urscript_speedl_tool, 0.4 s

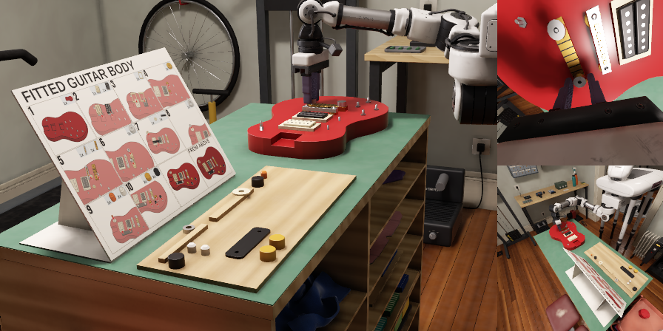R 147 384 1647, 0 100 0, -57 0 -82, 28. Base. Camera 1335, -2 32 95, 100 5 0

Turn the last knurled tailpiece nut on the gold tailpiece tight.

speedl(in_tool([0.000, 0.000, 0.000, 0.00, 0.00, -0.01]), a=5)
rq_move(224)
set_base([0.000, 0.000, 0.000])
